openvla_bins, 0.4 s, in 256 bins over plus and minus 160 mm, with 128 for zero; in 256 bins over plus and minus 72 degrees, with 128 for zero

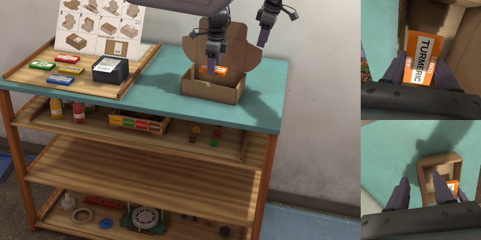R 313 -301 1625, -16 80 58, -36 51 -79, 44. L 129 -201 1660, -3 83 55, 35 -51 78, 54. Base. Camera 860, 2 -83 -55

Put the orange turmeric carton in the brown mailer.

128 128 128 128 128 128 120 127 161 152 128 128 128 140 128 128 128
